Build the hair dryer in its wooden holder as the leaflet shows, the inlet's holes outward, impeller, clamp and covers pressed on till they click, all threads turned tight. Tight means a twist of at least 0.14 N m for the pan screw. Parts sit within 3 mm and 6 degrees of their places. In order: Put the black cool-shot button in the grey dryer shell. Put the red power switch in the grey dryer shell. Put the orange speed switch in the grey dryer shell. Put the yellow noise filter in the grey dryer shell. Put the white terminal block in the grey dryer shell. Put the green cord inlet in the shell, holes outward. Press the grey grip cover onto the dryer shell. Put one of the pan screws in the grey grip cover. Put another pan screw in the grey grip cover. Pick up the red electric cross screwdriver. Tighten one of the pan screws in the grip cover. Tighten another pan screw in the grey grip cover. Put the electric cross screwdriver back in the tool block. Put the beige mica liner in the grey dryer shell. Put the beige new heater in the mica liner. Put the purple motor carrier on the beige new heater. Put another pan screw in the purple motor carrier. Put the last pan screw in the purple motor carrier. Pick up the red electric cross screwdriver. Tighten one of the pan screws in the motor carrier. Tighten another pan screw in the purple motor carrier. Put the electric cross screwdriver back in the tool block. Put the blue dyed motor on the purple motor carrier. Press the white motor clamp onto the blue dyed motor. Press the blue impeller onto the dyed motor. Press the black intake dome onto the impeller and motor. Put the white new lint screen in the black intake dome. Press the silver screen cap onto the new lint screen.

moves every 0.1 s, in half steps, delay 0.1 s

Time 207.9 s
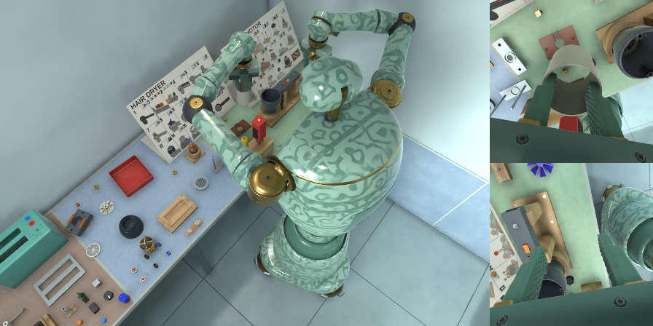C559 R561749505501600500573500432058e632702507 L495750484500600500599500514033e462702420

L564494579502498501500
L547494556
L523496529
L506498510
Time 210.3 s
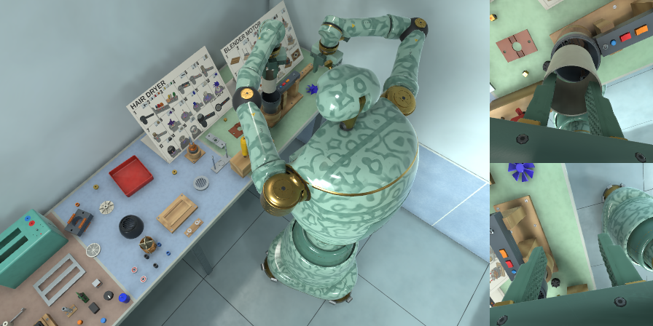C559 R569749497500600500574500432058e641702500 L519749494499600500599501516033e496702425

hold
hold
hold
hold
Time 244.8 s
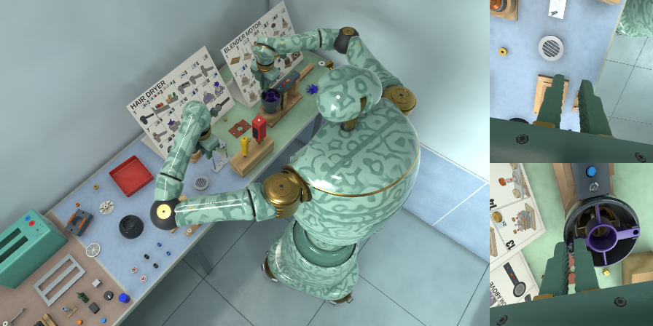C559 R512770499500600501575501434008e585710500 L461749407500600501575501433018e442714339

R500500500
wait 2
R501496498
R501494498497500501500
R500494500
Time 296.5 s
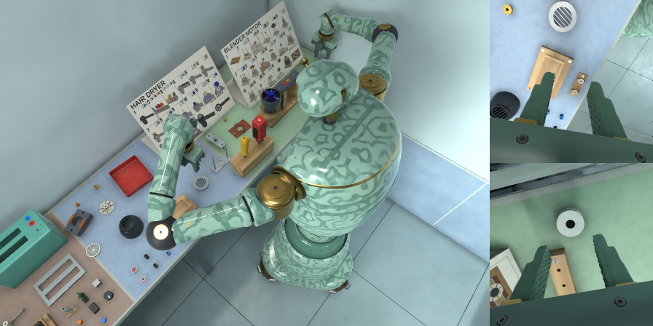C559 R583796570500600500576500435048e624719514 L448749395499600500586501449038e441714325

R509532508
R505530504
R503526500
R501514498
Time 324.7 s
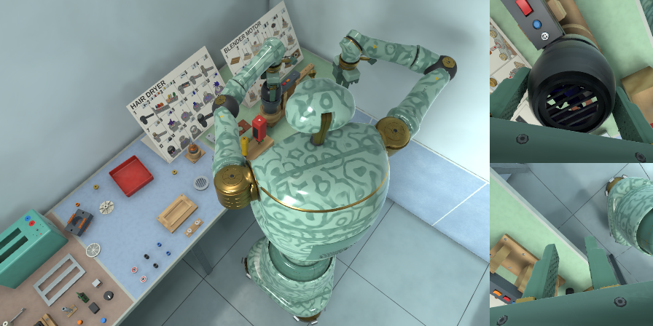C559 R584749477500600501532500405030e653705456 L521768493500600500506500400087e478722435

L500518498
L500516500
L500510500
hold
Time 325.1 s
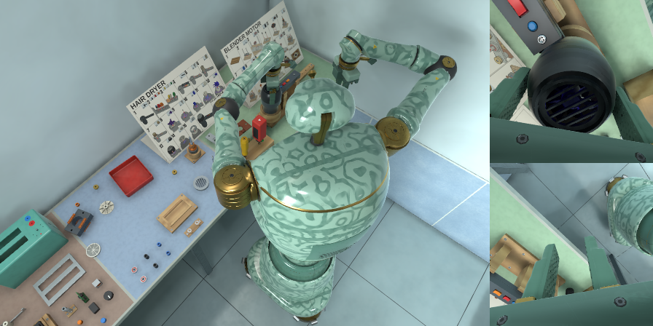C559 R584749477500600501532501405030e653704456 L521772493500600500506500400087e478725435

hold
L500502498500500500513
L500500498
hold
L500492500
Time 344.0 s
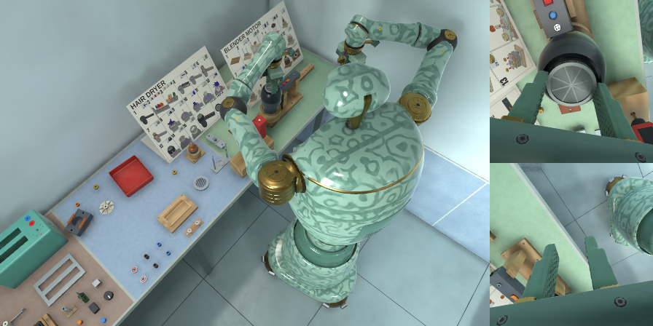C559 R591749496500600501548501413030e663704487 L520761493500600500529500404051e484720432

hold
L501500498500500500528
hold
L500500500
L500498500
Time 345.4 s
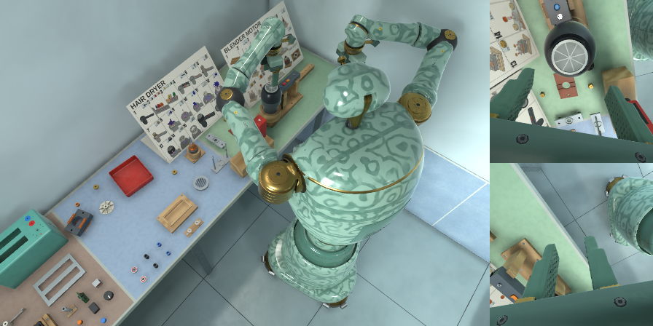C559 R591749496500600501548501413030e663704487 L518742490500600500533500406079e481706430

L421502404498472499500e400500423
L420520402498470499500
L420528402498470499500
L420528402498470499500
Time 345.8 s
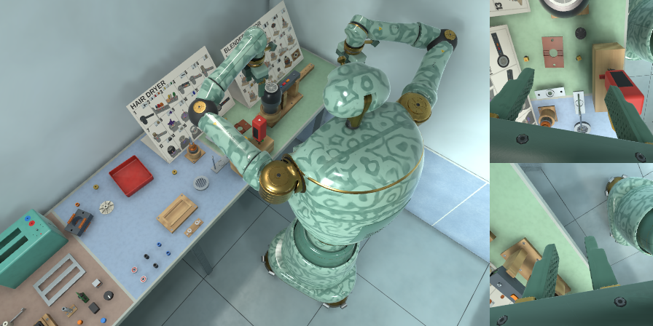C559 R591749496500600501548500413030e663704487 L502740471500600501551501414079e460704414

L418526401496470499500
L420526402496470499500e442520393
L420526402498470499500
L419528404497470501500
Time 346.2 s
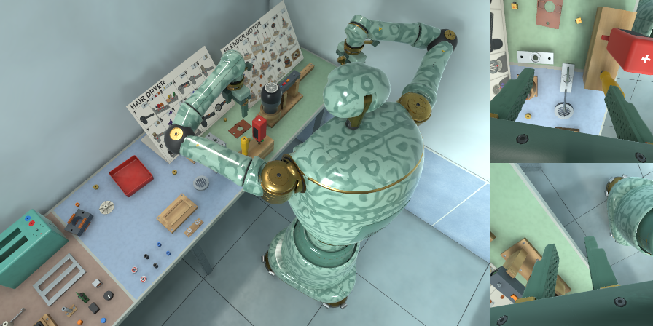C559 R591749496500600501548500413030e663705487 L484746451500600501569501428079e445707391

L420526402497470501500
L420526402498470499500
L418526401498472499500
L419530404498472499500
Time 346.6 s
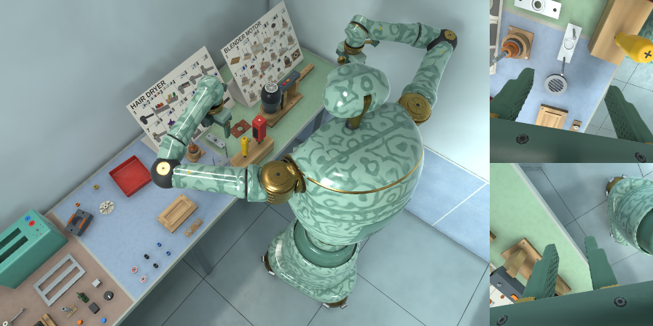C559 R591749496500600501548501413030e663705487 L467751431500600501583500445079e439711365

L423538405497470501500
L434552417497474501500
L449570435499482502500
L466584458499488502500
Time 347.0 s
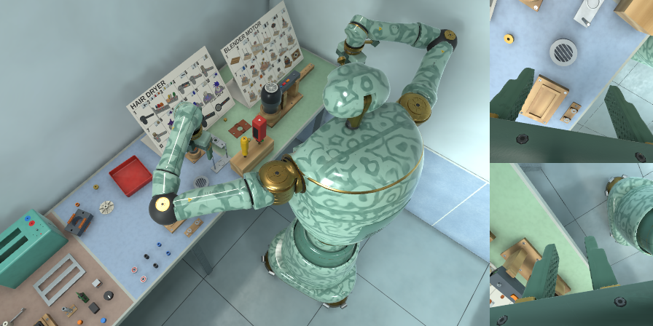C559 R591749496500600501548501413030e663705487 L451759412500600500593500463079e441714340

L482592479
L493596491500496500500
L497596497500498500500
L499588497
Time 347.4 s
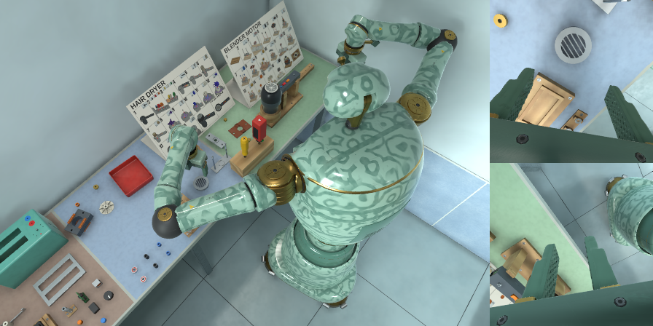C559 R591749496500600501548501413030e663705487 L446779406500600500595500468079e444716334

L501572498
L502548501
L502520501
hold
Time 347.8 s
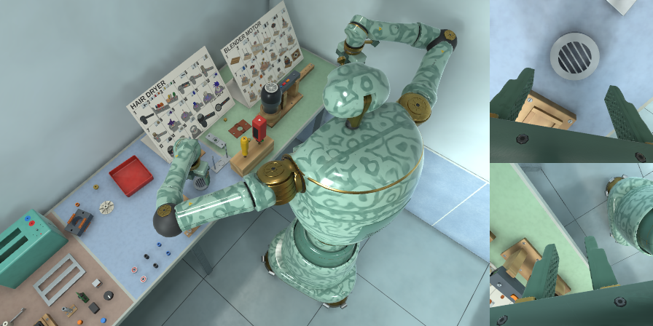C559 R591749496500600501548501413030e663705487 L446795406500600499595500468079e443720336

L501498498
hold
L501508503
L505524510
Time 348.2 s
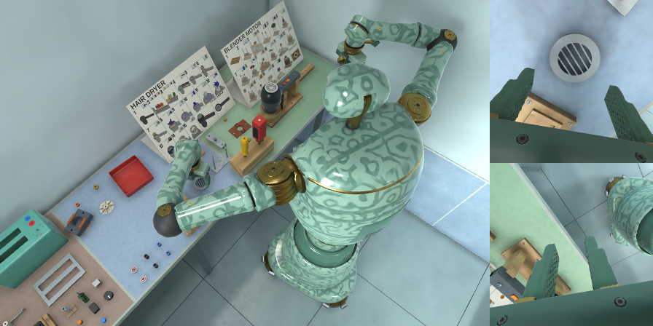C559 R591749496500600501548501413030e663705487 L446795406500600500595500468079e443720336

L505536515
L505540515
L505536510
L502532505501500503500
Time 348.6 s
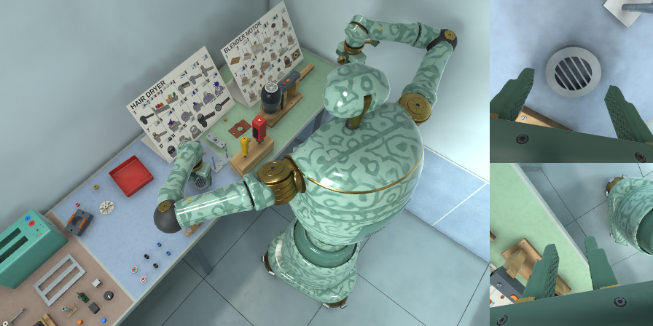C559 R591749496500600501548500413030e662705487 L447802408500600500595500468079e442723340

L502522501
hold
hold
L500500500
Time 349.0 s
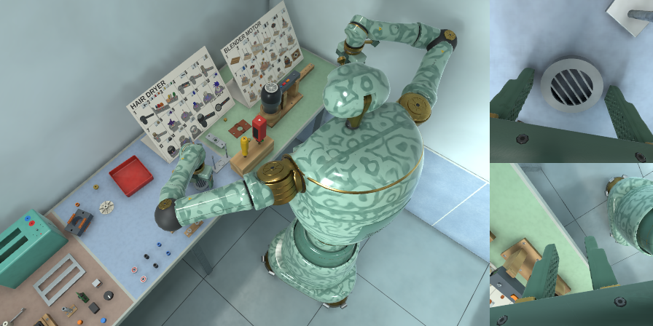C559 R591749496500600501548501413030e662705487 L447807409499600500595501468079e442725342

hold
L500500500500500500475
hold
hold
hold
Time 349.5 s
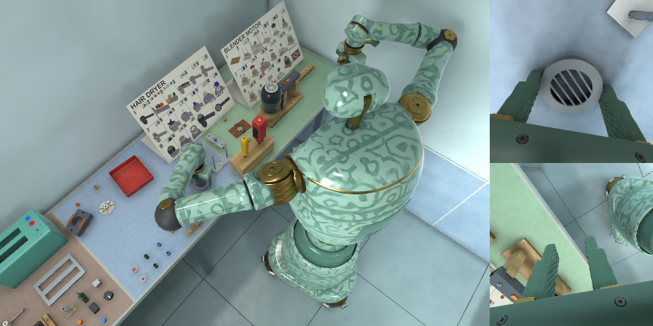C559 R591749496500600501548501413030e663705487 L447807409499600500595501468063e442725342

L501488498
L501470498
L502442501
L502410501501500498500
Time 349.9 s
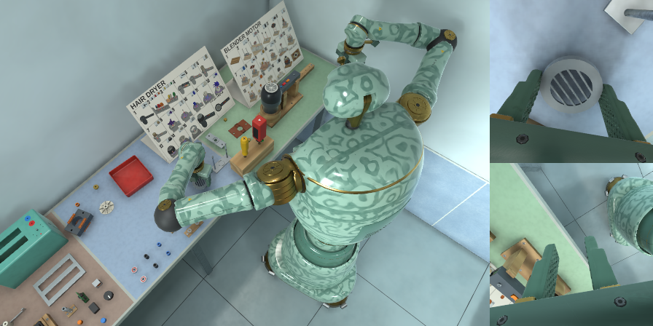C559 R591749496500600501548500413030e662705487 L447803409499600500595501468063e442724341

L505388504
L511378512
L527386533498496499500
L548404557498492499500e483484566
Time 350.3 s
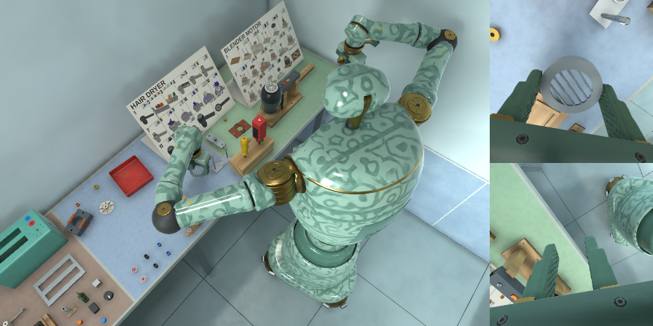C559 R591749496500600501548501413030e662705487 L448779411500600501595501469063e442718338

L563428579500490500500
L573450593500488500500
L580466598500488500500
L582470599500488500500
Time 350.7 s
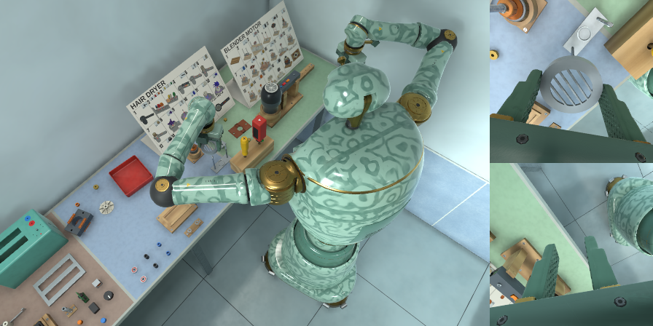C559 R591749496500600501548500413030e662704487 L462765428500600500597500477063e439716356

L582470599500488500500
L580470598503488499500
L580472598503488499500
L582472599503488499500
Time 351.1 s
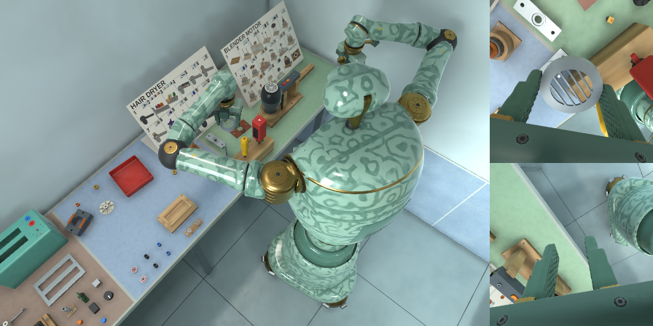C559 R591749496500600501548501413030e662704487 L480759449500600499599500486063e442711384

L581470601502488501500
L581470601502488501500
L580472598503486499500
L579472600503486499500
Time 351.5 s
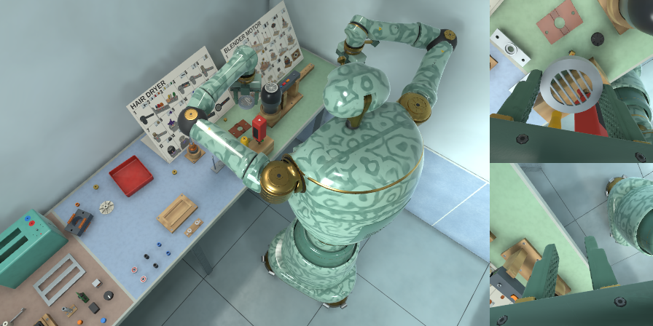C559 R591749496500600501548501413030e662704487 L498753471499600499600501495063e456704408

L576474597503488499500
L574480592504490499500
L564494578504490499500
L548512561502492501500
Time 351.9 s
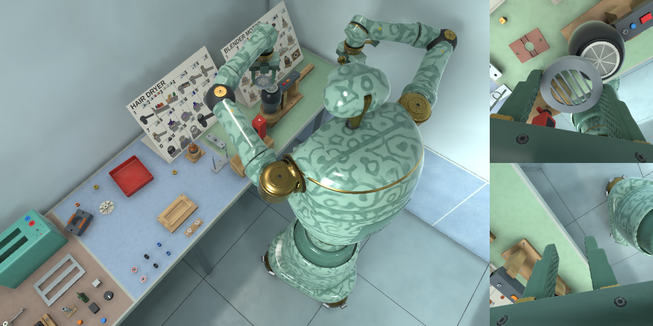C559 R591749496500600501548501413030e662704487 L514748491500600499600500504063e476700426

L532530541502496501500
L517542523503498499500
L505538510503498499500
L499518504
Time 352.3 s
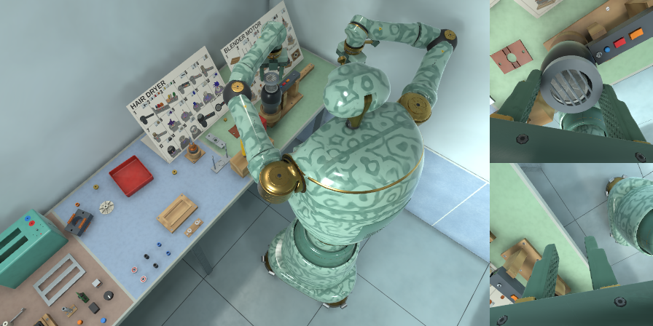C559 R591749496500600501548501413030e662704487 L521755498500600500600500507063e489703433

hold
hold
hold
L501502485
L502504475
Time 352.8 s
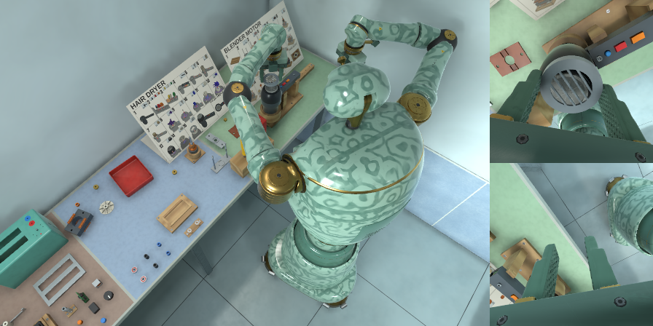C559 R591749496500600501548501413030e663705487 L520756499500600500600500508063e489705433

L503506473
L502508475
L501512485e487514495
L499514496
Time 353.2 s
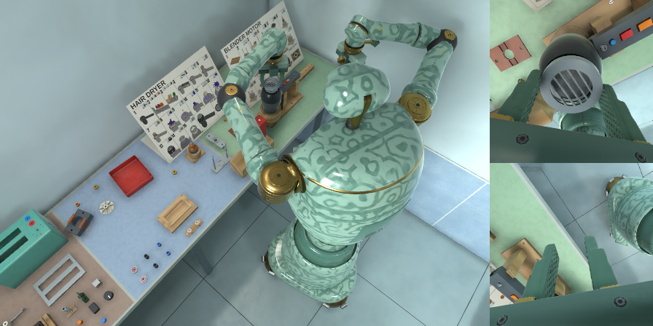C559 R591749496500600501548500413030e663705487 L521758494500600501600500508063e484705431

L500516500
L501516498500502500500
hold
L501502498
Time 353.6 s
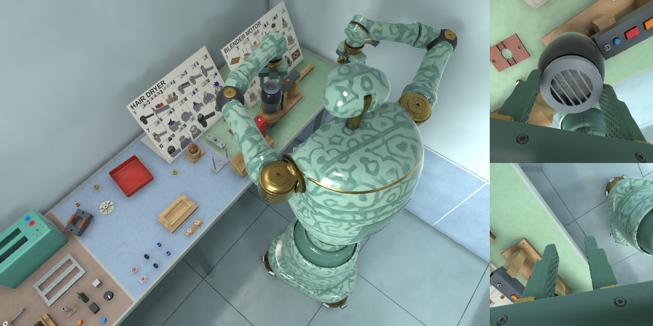C559 R591749496500600501548500413030e663705487 L521761493500600500600500507063e483708431

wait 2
L500508500
L500516500
L501524498
L501530498
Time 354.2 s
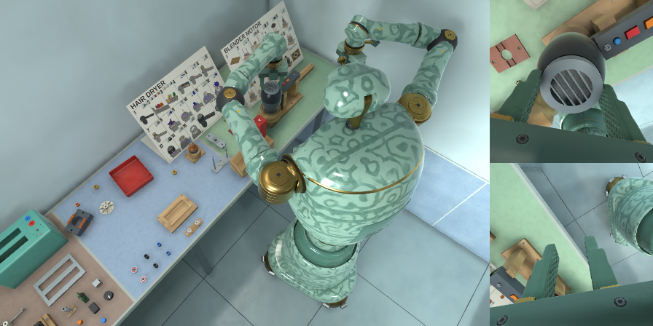C559 R591749496500600501548501413030e663704487 L521761493500600501600500507063e483708431

hold
L501526498
L501516498
L501504498
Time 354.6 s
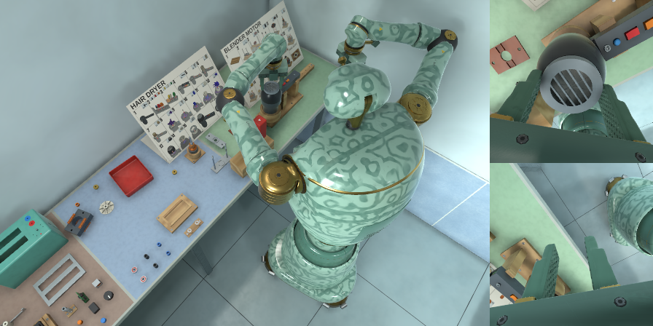C559 R591749495500600501548501413030e662705487 L521762493500600501600500507063e483709431

L501500498
hold
hold
hold
L501500498498500499514
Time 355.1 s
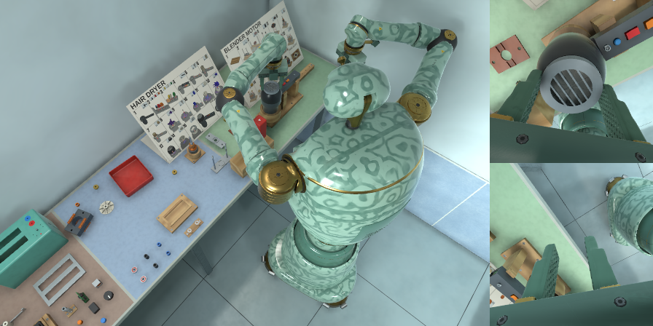C559 R591749496500600501548501413030e663705487 L521762493500600501600500507063e483708431

hold
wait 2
L500498500
hold
L501494498
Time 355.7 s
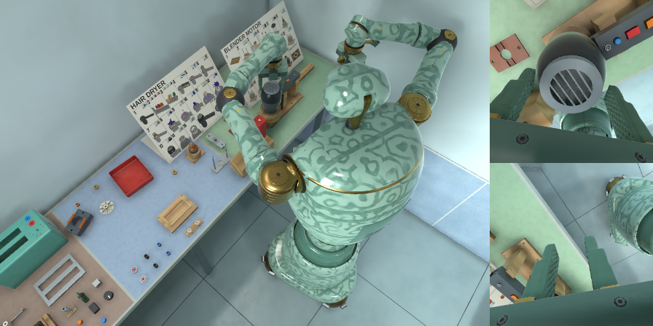C559 R591749496500600501548501413030e663704487 L521762493500600500600500507077e483708431

L499478497
L496462494
L488458481
L478462467
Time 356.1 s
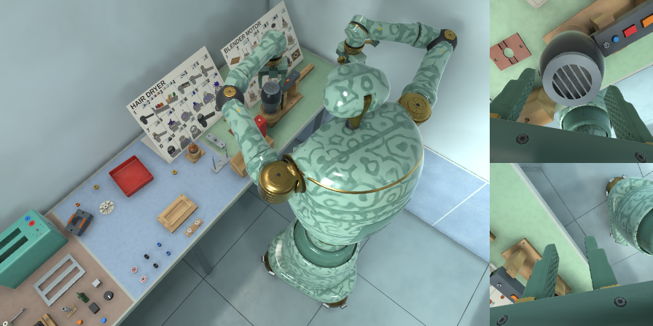C559 R591749496500600501548500413030e663705487 L520757493500600500600500507077e483706431

L468470459
L465478456
L463482453
L463484449
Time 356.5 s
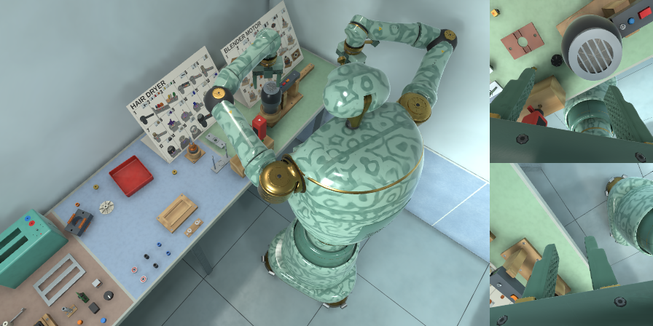C559 R591749496500600501548500413030e663705487 L514751485500600500600500507077e474701425

L452482437
L442478424
L433476413
L429474407
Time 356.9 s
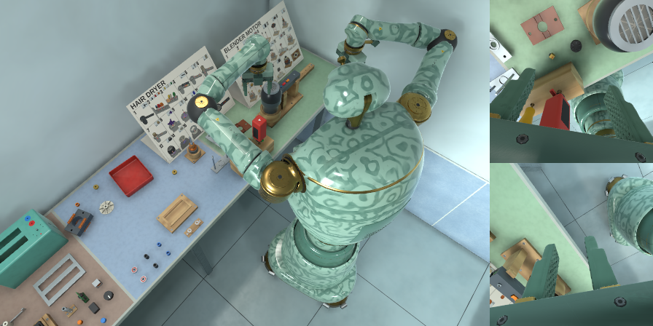C559 R591749496500600500548500413030e663705487 L504747472500600500600500507077e461698413

L428474405e438496404
L428472405
L428474405
L429474405
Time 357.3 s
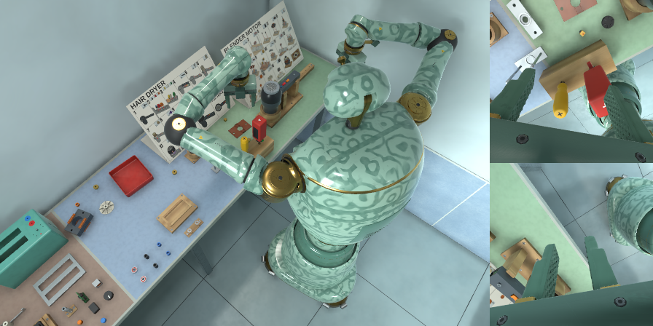C559 R591749496500600500548500413030e663704487 L489741452500600501600500507077e448696392

L431474408498500499500
L433474413
L447480428
L463486449
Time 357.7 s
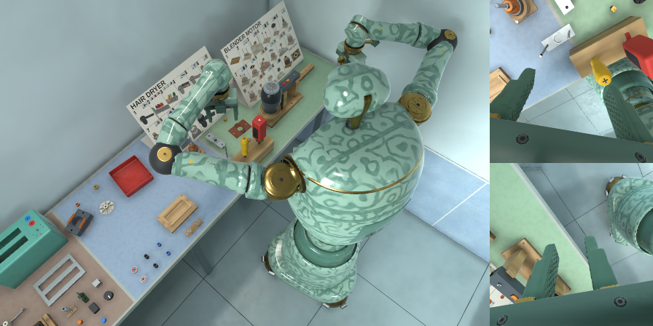C559 R591749496500600501548500413030e663704487 L474736433500600501600500507077e441696369

L480492474
hold
hold
hold
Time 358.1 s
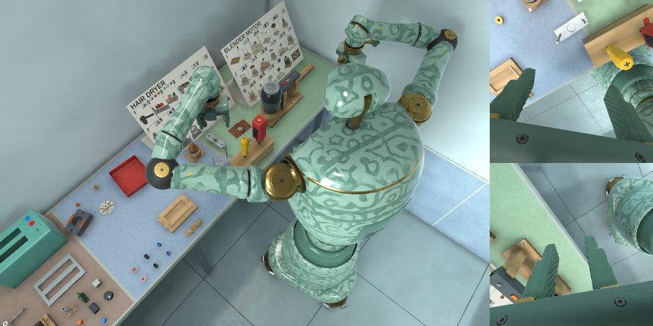C559 R591749496500600501548500413030e663704487 L468734426500600500600500507077e441697361

hold
hold
hold
hold
